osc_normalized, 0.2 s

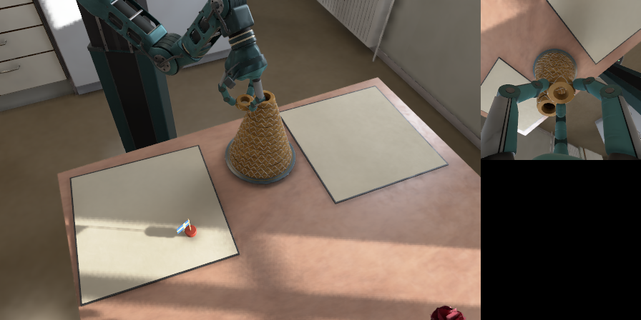R 298 483 291, 0 0 -100, -74 -67 0, 45, tips 0 -31 152, 27 16 152, -26 15 152. Base. Camera 1029 549 948, -63 -7 -78, -11 99 0

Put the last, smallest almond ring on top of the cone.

[-0.191, 0.173, 0.056, -0.006, -0.004, 0.104, 0.59, 0.000, 0.000, 0.000, 0.000, 0.000, 0.000, 0.000, 0.000, 0.000, 0.000, 0.000, 0.000]
